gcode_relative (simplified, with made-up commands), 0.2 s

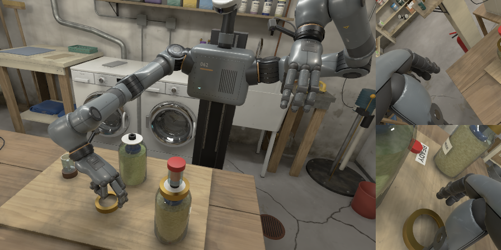R 694 -207 58, 0 0 -100, 17 99 0, 96, tips 17 -12 122, 29 104 124, 6 106 124, -13 40 66. L 545 226 403, 0 0 -100, -100 0 0, 96, tips 17 13 122, 29 -106 123, 6 -107 125, -18 -107 121. Base. Camera 1100 114 563, -86 -20 -46, -28 96 9

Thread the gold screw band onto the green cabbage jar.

T1 G91 G1 X-0.8 Y0.0 Z-15.3 A-0.5 B0.2 C0.0 S76.0
T1 M100 (thumb) -0.1 3.9 0.3
T1 M100 (index) -0.2 -9.1 0.6
T1 M100 (middle) 0.0 -8.4 0.1
